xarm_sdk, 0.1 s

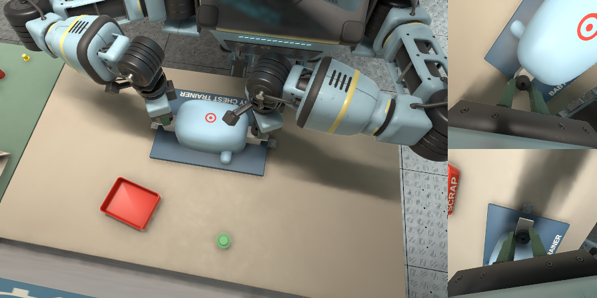R 357 -248 77, 1 1 -100, -89 -46 -1, 28. L 354 -5 76, -1 1 -100, -89 -46 0, 28. Base. Camera 692 -25 741, -37 -8 -92, -17 99 -2
right.set_servo_cartesian([357.0, -248.2, 76.8, -179.4, 0.1, -62.8])
right.set_gripper_position(217)
left.set_servo_cartesian([353.7, -4.6, 75.7, 179.9, 0.4, -62.7])
left.set_gripper_position(217)
base.move(0.0, 0.0, 0.0)

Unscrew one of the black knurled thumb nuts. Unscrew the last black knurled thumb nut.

right.set_servo_cartesian([358.3, -246.9, 79.8, -179.8, -0.5, -47.4])
right.set_gripper_position(146)
left.set_servo_cartesian([352.2, -5.7, 78.7, 180.3, 0.2, -47.4])
left.set_gripper_position(147)
base.move(-0.2, 0.1, 0.0)
